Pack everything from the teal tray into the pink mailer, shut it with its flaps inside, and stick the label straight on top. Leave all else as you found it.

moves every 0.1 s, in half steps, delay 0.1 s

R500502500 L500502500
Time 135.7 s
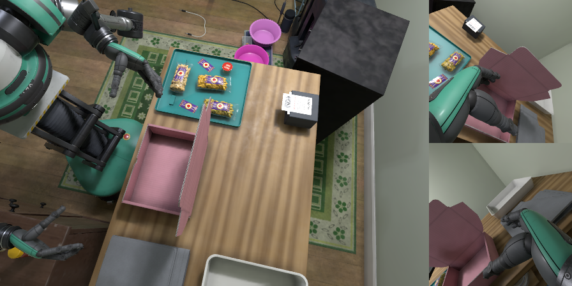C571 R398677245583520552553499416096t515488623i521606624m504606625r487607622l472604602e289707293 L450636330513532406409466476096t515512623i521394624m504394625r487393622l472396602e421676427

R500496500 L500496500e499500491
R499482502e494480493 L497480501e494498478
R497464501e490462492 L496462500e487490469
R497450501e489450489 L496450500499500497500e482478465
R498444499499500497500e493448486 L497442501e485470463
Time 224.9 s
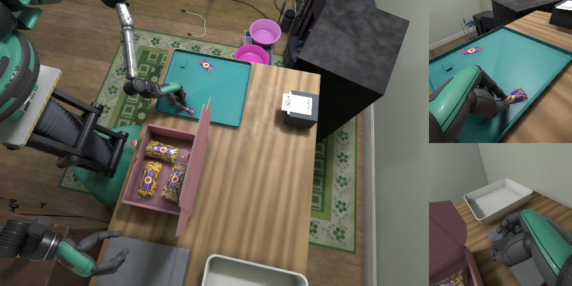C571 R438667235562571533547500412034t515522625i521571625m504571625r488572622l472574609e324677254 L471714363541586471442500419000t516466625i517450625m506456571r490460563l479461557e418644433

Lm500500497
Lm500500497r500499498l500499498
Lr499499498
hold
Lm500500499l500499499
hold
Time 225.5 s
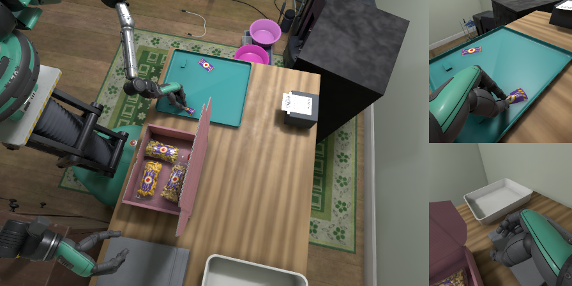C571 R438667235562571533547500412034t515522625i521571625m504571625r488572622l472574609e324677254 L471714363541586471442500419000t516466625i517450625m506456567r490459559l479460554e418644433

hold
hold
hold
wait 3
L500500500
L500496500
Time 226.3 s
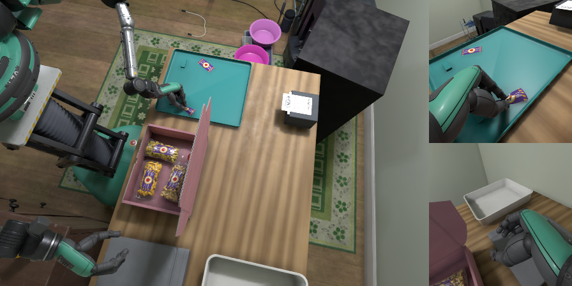C571 R438667235562571533547500412034t515522625i521571625m504571625r488572622l472574609e324677254 L471714363541586471441500419000t516466625i517450625m506456566r490459559l479459553e418644433

L500486500t500488497
L500474500t500489497i501506498
L502454501m500500501l500500501
L502434501r500500501
L500420500e505464515
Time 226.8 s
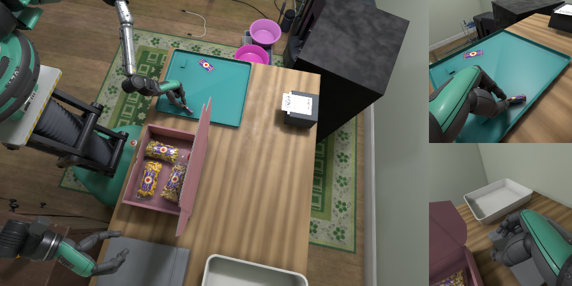C571 R438667235562571533547500412034t515522625i521571625m504571625r488572622l472574609e324677254 L471707364541586471442500419000t516466625i517450625m506456567r490459559l478459554e418641436

L500418500m500500501e507462514
L501432498
L500454500
L501476498
hold
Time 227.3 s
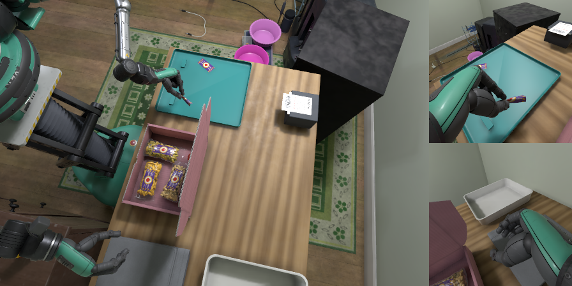C571 R438667235562571533547500412034t515522625i521571625m504571625r488572622l472574609e324677254 L471690363541586471441500419000t516466625i517450625m506456568r490459560l478459554e419635438

hold
hold
L497500490500504500500
L496498477500510500500
L495492455498518499500
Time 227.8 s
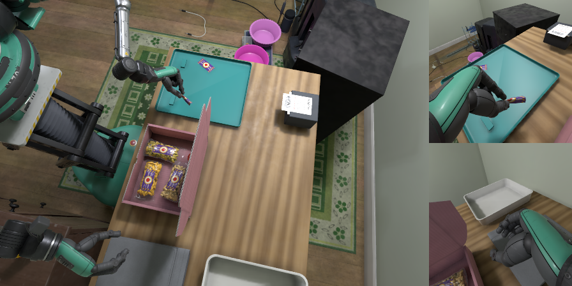C571 R438667235562571533547500412034t515522625i521571625m504571625r488572622l472574609e324677254 L471689362540587470440500420000t516466625i517450625m506456568r490459560l478459554e419635437

L493490437496526498500
L488488417494534498500e517496475
L485490405494540498500e521496470
L483494398494542498500e522500462
L484500396494544498500e520506461
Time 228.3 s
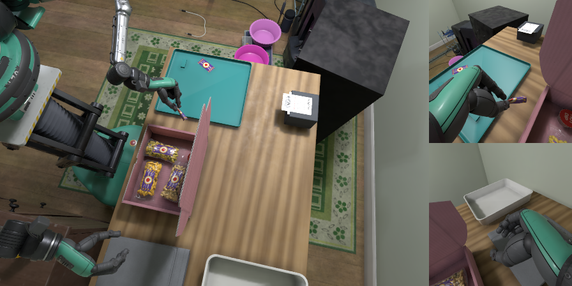C571 R438667235562571533547500412034t515522625i521571625m504571625r488572622l472574609e324677254 L468686343532585458421499439000t516466626i517450625m506456568r490459560l478459554e424635430

L484500396494544498500e519504458
L482504395494544500500e519502458
L482506395494544500500e519504454
L483506394494544498500t499488497i501507498e518504451
L483506394494544498500t499487497m500500499r500500499e516504446
